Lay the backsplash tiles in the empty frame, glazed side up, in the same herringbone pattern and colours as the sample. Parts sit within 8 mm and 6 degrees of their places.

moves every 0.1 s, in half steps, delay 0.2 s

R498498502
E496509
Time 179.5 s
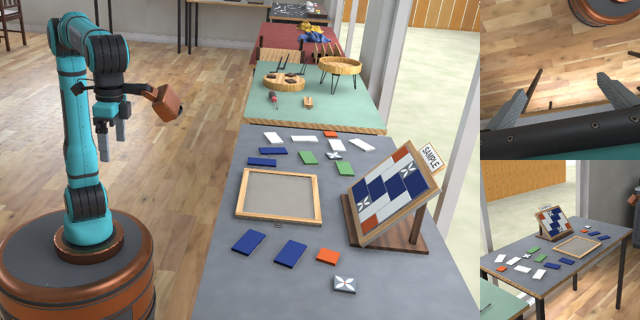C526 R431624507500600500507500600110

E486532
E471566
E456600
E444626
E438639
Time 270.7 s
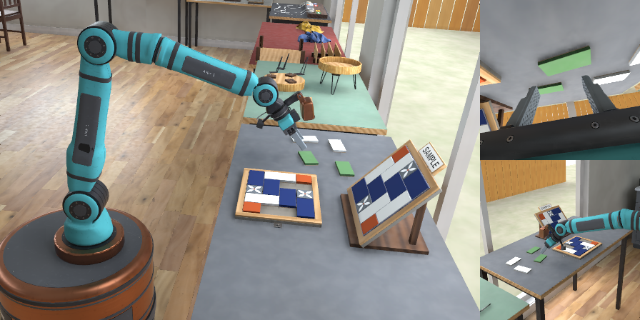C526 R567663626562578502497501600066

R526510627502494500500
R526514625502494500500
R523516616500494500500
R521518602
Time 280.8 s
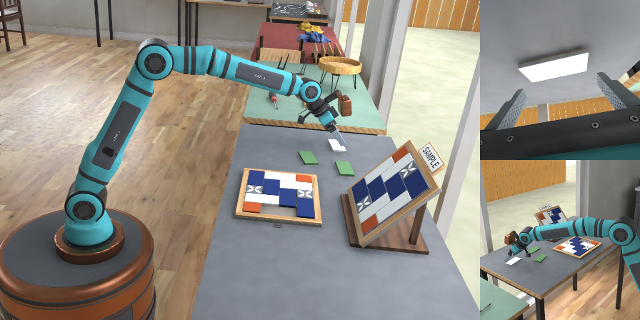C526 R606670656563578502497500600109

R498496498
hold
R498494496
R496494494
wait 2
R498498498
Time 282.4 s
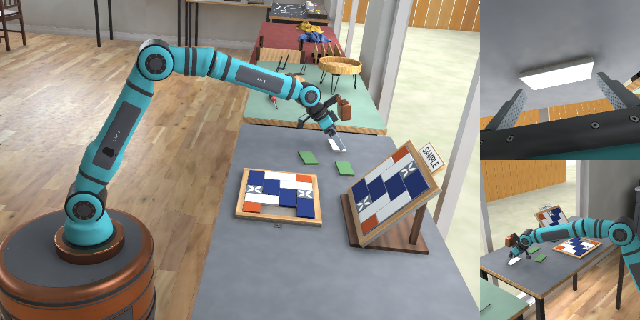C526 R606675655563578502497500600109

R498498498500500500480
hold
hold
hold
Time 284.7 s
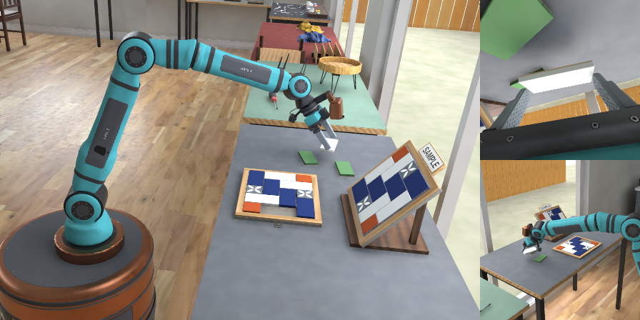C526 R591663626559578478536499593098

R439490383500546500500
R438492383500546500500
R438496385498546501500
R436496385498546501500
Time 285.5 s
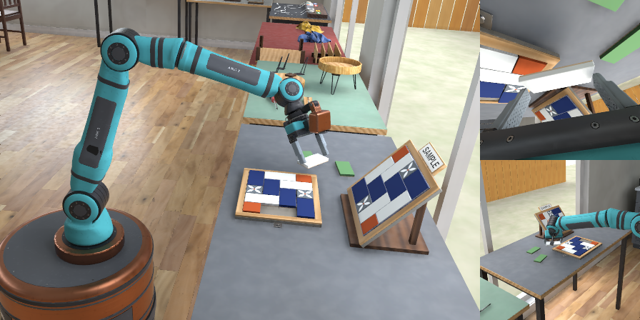C526 R569661584537578449581500559098

R435502384498546499500
R435504383498546499500
R434506382498546499500
R435508381499546502500
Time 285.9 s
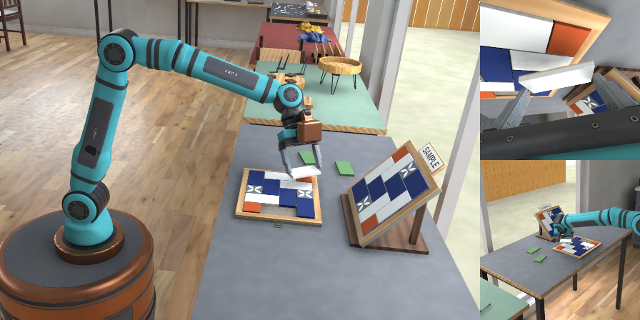C526 R558662563522578441594499534098

R434510380499544502500
R435512382500544502500
R441516393500538500500
R447518408498532500500
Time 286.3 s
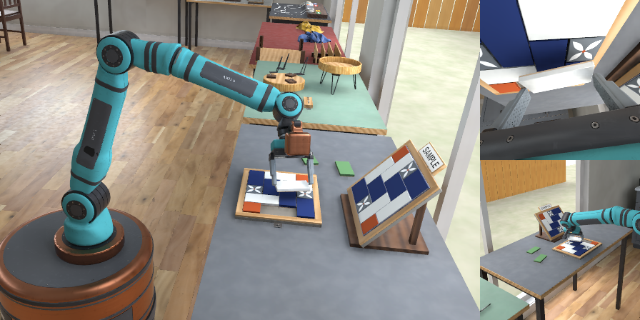C526 R547664543505578438600500508098

R461518431498522500500
R473516453498514502500
R487510477
R493504491
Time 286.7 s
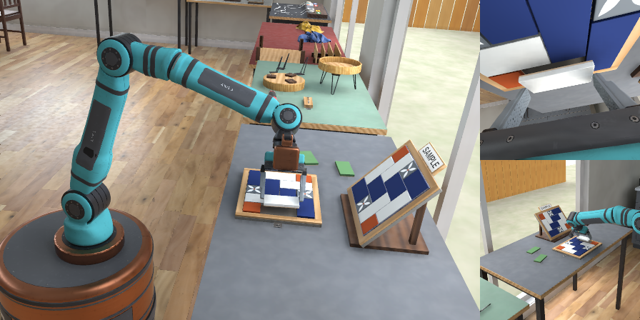C526 R540667530496578437600500493098

hold
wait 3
R498496504
R499496506
hold
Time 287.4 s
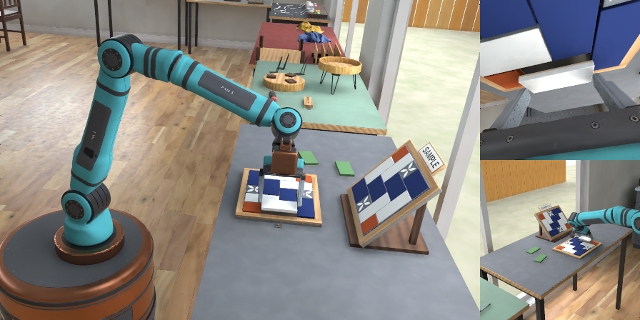C526 R539668527494578437600500491098

hold
hold
R498504502
R498510502
R498514502
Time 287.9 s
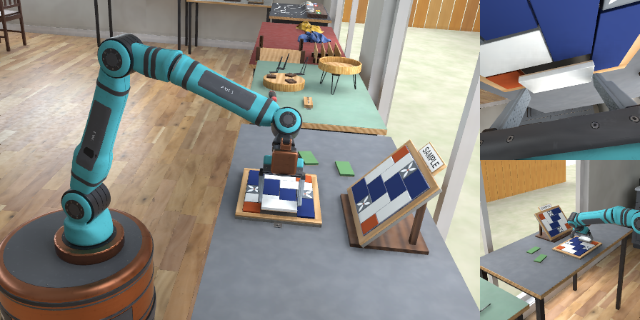C526 R539668528494578437600500491098

R498514502
R498510502
R498506502502502500510
R498502502502502500506
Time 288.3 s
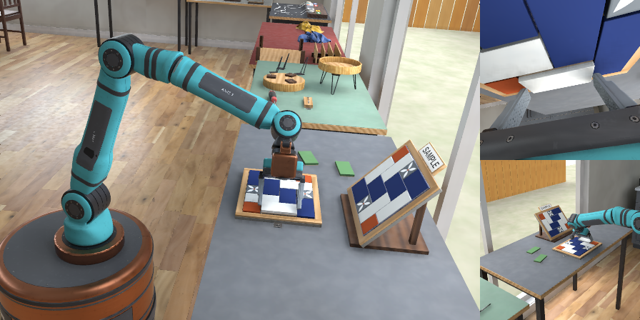C526 R539672528494578437600500491098

hold
hold
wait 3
R498486502
R498470502
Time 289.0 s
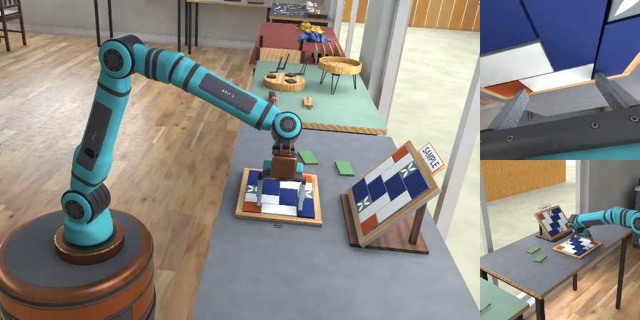C526 R539672528494578438600500490104

R498446502
R499424506500498500505
R499404512
R500394522
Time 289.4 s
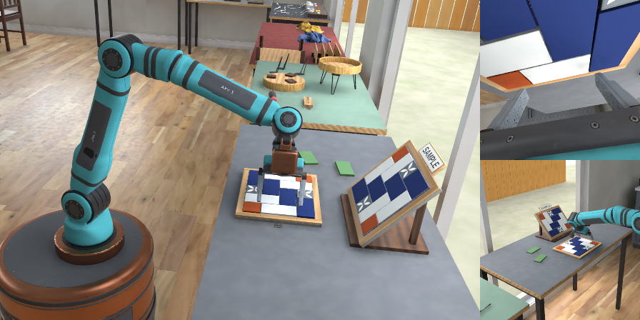C526 R539667528494578438600500490104

R501392536
R502398550
R504418564
R504444572
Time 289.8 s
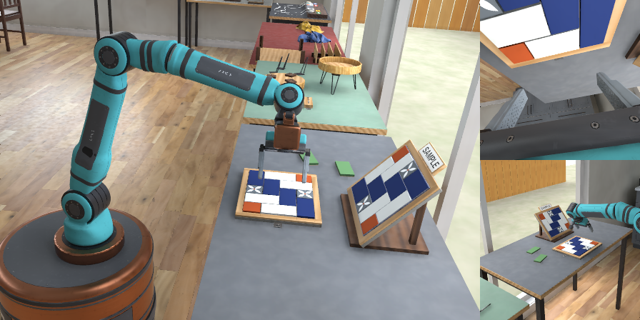C526 R539649532494578438600501491109

R506472562
R504492546
R500500524
hold
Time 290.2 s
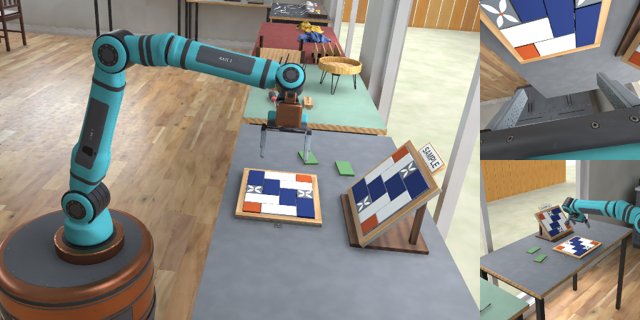C526 R540640543494578438600501491109

hold
R498498502
hold
hold
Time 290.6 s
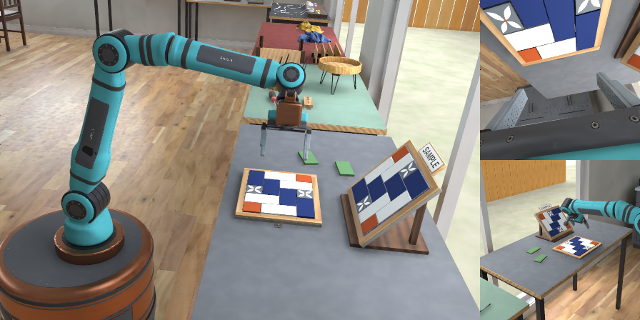C526 R540641545494578438600501491109

hold
hold
hold
hold
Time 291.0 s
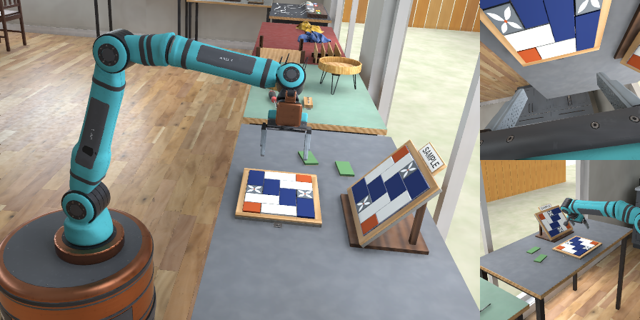C526 R540641545494578438600501491109

hold
hold
hold
hold
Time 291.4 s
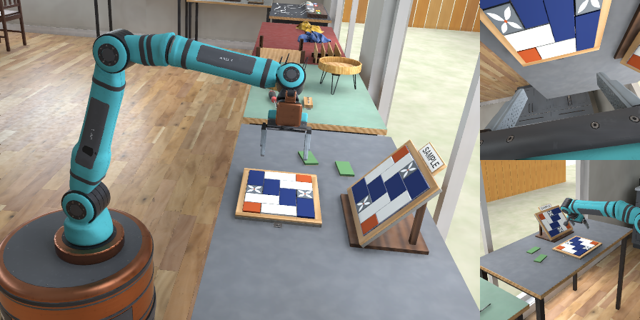C526 R540641545494578438600501491109

done
